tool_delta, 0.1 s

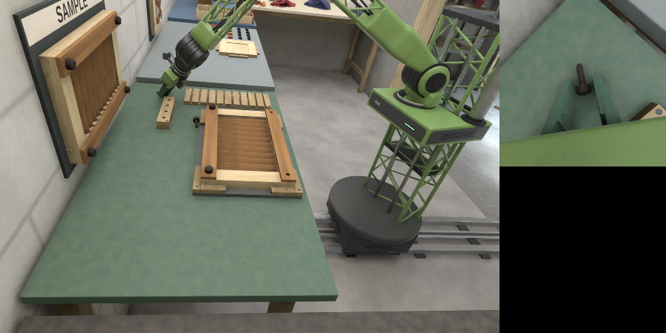R -284 558 1167, -51 82 25, 44 0 90, 32. Base. Camera 564, 6 60 80, 99 -11 0

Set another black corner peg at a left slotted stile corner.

R499500501500500500468 B500500500
